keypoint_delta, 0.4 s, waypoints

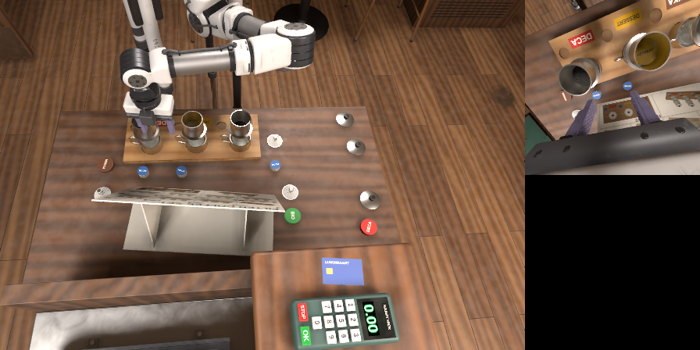R -224 788 522, 1 100 0, 100 -1 -4, 62. Base. Camera 973, 7 89 45, 100 -7 0

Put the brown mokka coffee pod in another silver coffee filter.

R371569471492500517503501481 B500500500
